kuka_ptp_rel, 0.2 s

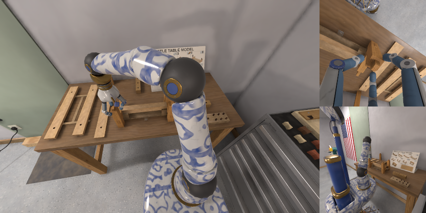R joints -15 24 34 88 -12 70 -39, 421 319 169, 1 5 -100, 0 100 5, 52, tips 0 -31 147, 31 18 148, -31 18 147. Torso joints 473. Base. Camera 16 140 642, 63 -9 -77, -14 -99 0

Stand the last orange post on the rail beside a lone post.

PTP_REL {A1 0.21, A2 -0.93, A3 -0.54, A4 -5.09, A5 0.47, A6 5.18, A7 0.72}
GRIP(66.8)
SET_thumb({thumb_x 0.0, thumb_y -3.5, thumb_z 0.0})
SET_index({index_x 0.3, index_y 0.6, index_z 0.0})
SET_middle({middle_x -0.1, middle_y -0.5, middle_z 0.0})
